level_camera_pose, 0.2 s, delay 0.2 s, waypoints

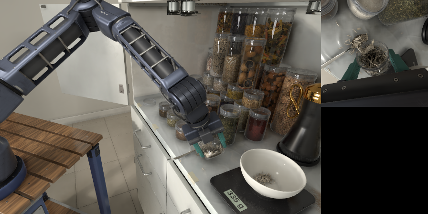R 166 410 497, 43 89 13, 89 -45 8, 67. Camera 453, 0 46 89, 100 0 0
R542602374543589513589455508067

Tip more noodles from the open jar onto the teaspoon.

R540602374550581532587454482061
